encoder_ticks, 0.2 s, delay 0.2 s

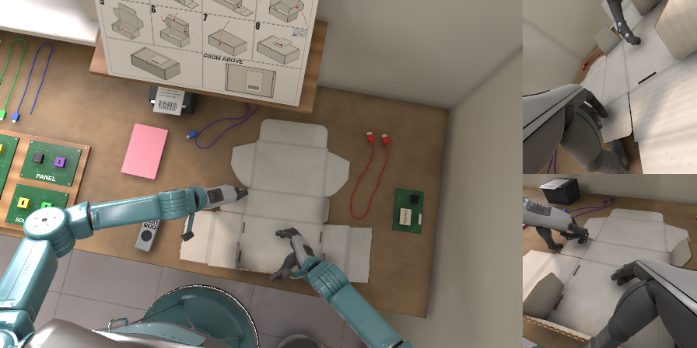R joints 25 79 -52 125 60 -33 67, 358 -236 43, -25 59 -76, 94 -5 -34, 96, tips 15 -17 120, 22 110 122, 4 111 123. L joints 64 13 -85 83 39 -40 12, 499 -79 -1, 17 -4 -98, -42 90 -11, 27, tips 16 -18 106, 16 -76 108, 6 -44 74. Torso joints 254. Base. Camera 292 -204 1286, 22 3 -98, 14 -99 0
2329,2943,1454,3471,2735,1677,2808,96,15,-17,120,22,110,122,4,111,123,2771,2195,1076,2990,2493,1593,2185,27,16,-18,106,16,-76,108,6,-44,74,254,0,0,2048

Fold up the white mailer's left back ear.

2339,2917,1435,3437,2804,1632,2766,96,15,-17,121,22,110,122,-10,102,126,2770,2174,1076,2968,2492,1594,2184,28,15,-17,106,16,-76,108,6,-44,74,253,0,0,2048
